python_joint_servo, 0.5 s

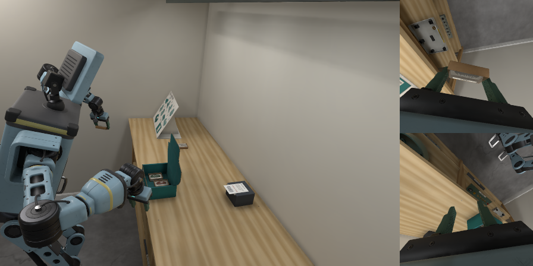R joints 93 86 -72 126 95 -73 -16, 395 -353 1010, 20 27 -94, -81 58 -1, 50. L joints 51 121 -60 130 70 -53 93, 268 581 969, 17 33 -93, -88 47 0, 76. Torso joints 461. Base. Camera 261 -1230 1754, 35 84 -41, 94 -33 10
right.servo_j([1.625, 1.502, -1.251, 2.193, 1.660, -1.271, -0.275])
right.gripper.move(0.050)
left.servo_j([0.890, 2.114, -1.048, 2.276, 1.221, -0.933, 1.621])
left.gripper.move(0.076)
torso.move(0.461)
base.move(0.000, 0.000, 0.000)

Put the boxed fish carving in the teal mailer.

right.servo_j([1.640, 1.379, -1.222, 2.090, 1.694, -1.297, -0.329])
left.servo_j([0.888, 2.080, -1.002, 2.356, 1.163, -0.921, 1.576])
left.gripper.move(0.073)
